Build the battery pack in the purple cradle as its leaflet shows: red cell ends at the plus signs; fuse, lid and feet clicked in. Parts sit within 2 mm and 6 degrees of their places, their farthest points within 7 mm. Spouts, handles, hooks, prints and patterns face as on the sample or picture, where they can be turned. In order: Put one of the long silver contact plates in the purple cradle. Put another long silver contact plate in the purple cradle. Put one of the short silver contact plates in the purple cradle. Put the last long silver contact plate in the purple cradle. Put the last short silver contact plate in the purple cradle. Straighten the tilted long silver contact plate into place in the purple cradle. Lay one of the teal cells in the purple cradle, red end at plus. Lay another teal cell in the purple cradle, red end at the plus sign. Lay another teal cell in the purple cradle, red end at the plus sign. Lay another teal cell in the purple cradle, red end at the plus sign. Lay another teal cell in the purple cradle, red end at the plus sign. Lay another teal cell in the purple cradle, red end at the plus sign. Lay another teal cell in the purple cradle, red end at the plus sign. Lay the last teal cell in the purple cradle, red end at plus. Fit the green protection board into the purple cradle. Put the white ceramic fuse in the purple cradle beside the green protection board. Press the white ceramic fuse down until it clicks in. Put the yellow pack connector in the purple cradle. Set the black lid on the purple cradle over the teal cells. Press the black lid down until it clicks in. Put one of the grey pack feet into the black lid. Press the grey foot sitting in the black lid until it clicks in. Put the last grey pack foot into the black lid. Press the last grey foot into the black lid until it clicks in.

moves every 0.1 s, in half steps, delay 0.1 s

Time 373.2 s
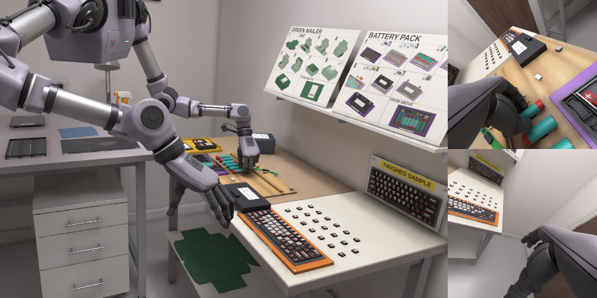C518 R494591423500600500600500490096t515488623i526605624m505606625r484606622l460602603e391518414 L528638610494599514462485591018t515470625i522437625m505437625r489460566l473462559e447573618

Lt500500499i499505500m500505500
Lt500496498i500502499m500501499
Lt500491497i500503498m500503498r500500498l500500499
Lt501485496i500504498m500504497r500500497l500500497
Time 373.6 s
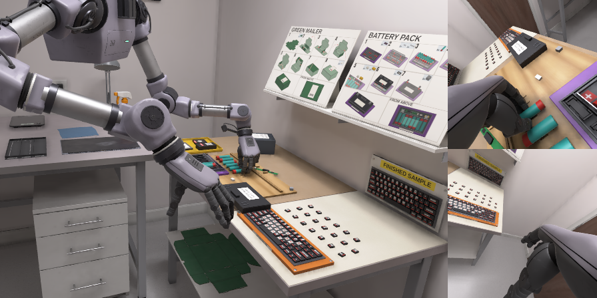C518 R494591423500600500600500490096t515488623i526605624m505606625r484606622l460602603e391518414 L528638610494599514462485591015t515470624i522440626m505440626r489460566l473462559e447573618

hold
Li500506499r500500497
Lt501488497r500500497l500500498
L500498500l500500498
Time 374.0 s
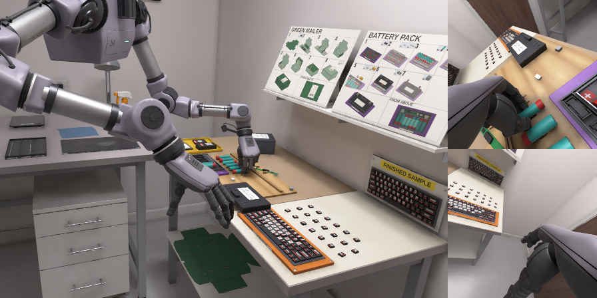C518 R494591423500600500600500490096t515488623i526605624m505606625r484606622l460602603e391518414 L528638610494599514462485591013t515468624i522439625m505439625r489460563l473462556e447573618

L500490500r500500497l500500498
L500478500m500506498l500499498
L494460502499500498500
L484448506496500495500t502489497i499506498r500499497l500499498
